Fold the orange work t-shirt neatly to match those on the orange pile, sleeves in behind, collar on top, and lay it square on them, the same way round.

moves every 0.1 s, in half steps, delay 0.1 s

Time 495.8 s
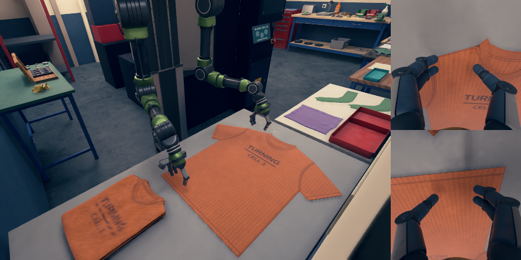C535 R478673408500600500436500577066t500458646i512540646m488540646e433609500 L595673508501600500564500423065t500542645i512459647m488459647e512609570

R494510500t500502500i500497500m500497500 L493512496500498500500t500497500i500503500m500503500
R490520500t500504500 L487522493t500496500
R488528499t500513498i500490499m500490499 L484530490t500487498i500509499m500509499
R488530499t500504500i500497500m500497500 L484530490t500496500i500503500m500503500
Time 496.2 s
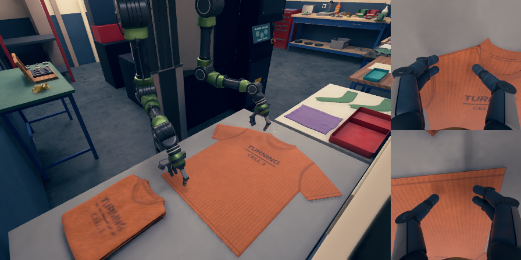C535 R477675407500600500436500577062t500459646i512539646m488539646e433610500 L594674507500600500564500423062t500540645i512461647m488461647e512609570

R490526500498500500500t500498500i500501500m500501500 L486526490500500502500t500503500i500499500m500499500
R490522500 L488522491t500506501
R492516500 L491518494
R494514500 L493514496
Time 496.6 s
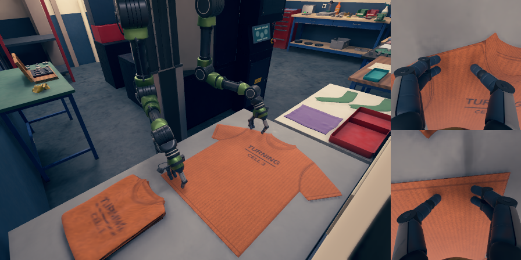C535 R476679407500600500436500577057t500462645i512536646m488536646e433610500 L592679505500600500564500423057t500538645i512463646m488463646e513609570

L494508499
hold
hold
hold
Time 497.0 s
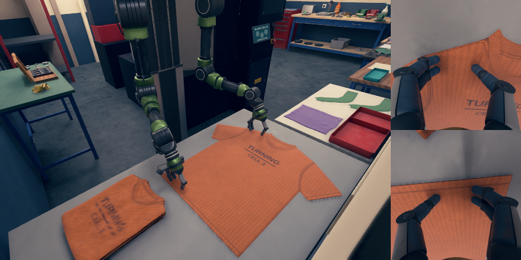C535 R475681407500600500436500577058t500461645i512537646m488537646e433610500 L591681504499600500564500423059t500539645i512462646m488462646e513609570

hold
hold
L500500500
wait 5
R498502501 L500502502
R498506501
R500508500 L500504500
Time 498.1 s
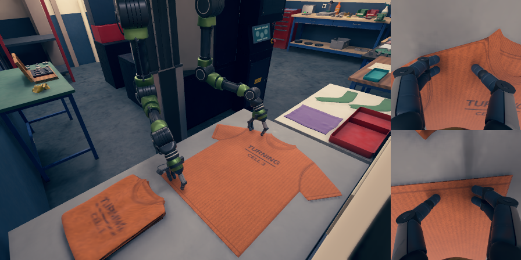C535 R475681407500600500436500577059t500461645i512537646m488537646e433610500 L591681504499600500564500423059t500539645i512462646m488462646e513609570

R500508500
R500508500
R500508502 L500502502
Ri500500501
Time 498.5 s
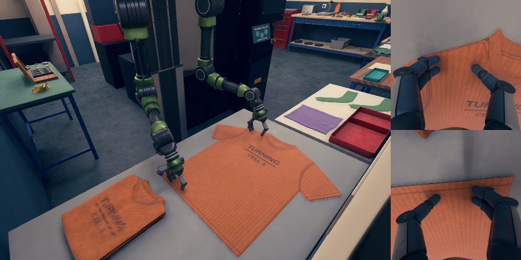C535 R475682407500600500436500577059t500461645i512538646m488537646e433610500 L591682504499600500564500423059t500539645i512462646m488462646e513609570

Ri500500501m500500501
hold
R497508503500500500500
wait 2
Rt500499501 L498500500
